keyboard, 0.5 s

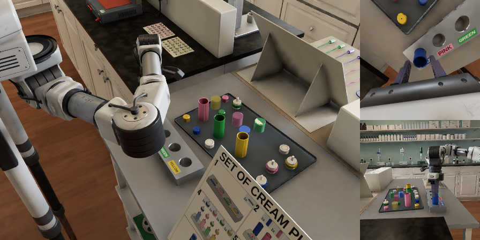R -102 695 834, -1 100 0, 7 0 -100, 49. Base. Camera 1654, -2 67 74, 100 3 0

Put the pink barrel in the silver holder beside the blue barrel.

> d66 r14 w16 z5
